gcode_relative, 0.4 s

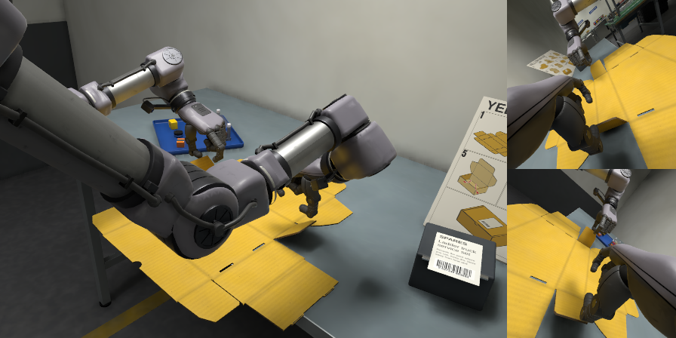R 589 -123 872, 3 19 -98, 13 97 20, 25, tips 15 20 107, 24 77 110, 5 44 74, -11 40 66, -27 38 60. L 581 136 873, 5 -20 -98, -20 96 -21, 26, tips 14 -19 108, 24 -77 110, 5 -44 75, -11 -40 67, -27 -37 59. Base. Camera 34 -555 1317, 63 62 -47, 72 -70 4

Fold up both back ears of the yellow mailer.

T1 G91 G1 X0.0 Y0.0 Z0.0 A0.0 B0.0 C0.0 S29.3
T1 M100 (thumb) 1.6 -1.7 0.5
T2 G91 G1 X0.0 Y0.0 Z0.0 A0.0 B0.0 C0.0 S29.9
T2 M100 (thumb) 0.6 3.2 1.2
